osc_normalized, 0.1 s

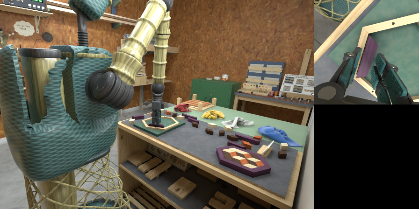R 488 -63 81, 0 -1 -100, 84 55 -1, 32. Base. Camera -304 -841 508, 69 68 -27, 71 -70 4

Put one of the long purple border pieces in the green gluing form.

[0.002, -0.007, 0.001, 0.000, 0.000, 0.000, 0.43, 0.000, 0.000, 0.000]
